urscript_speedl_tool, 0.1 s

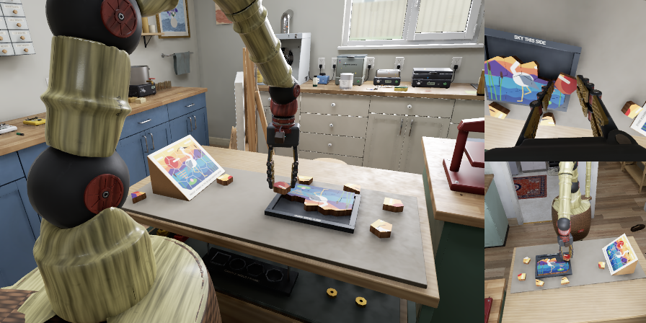R 110 416 852, 0 100 1, -98 0 20, 51. Base. Camera 1359, -1 38 93, 100 3 0

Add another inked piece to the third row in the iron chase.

speedl(in_tool([0.083, -0.107, 0.007, 0.00, 0.00, -1.12]), a=5)
rq_move(173)
set_base([0.000, 0.000, 0.00])
